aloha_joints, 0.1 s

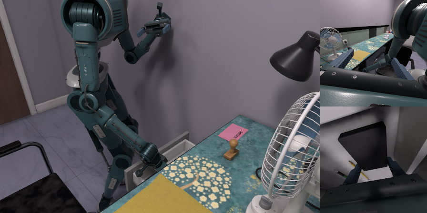R joints -4 13 11 56 48 -48 -84, 337 -327 548, 31 30 -90, -70 72 0, 74. L joints 14 4 -21 129 -91 83 -50, 274 -59 1129, -25 -97 -7, -94 26 -21, 110. Torso joints 447. Camera 334 -1117 1373, -2 86 -50, 100 2 0
[0.251, 0.073, -0.375, 2.249, -1.591, 1.442, -0.879, 1.00, -0.062, 0.232, 0.185, 0.970, 0.836, -0.840, -1.458, 0.67, 0.447]

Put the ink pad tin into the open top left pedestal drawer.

[0.251, 0.073, -0.375, 2.248, -1.591, 1.442, -0.879, 1.00, -0.059, 0.232, 0.184, 0.965, 0.836, -0.838, -1.459, 0.58, 0.447]
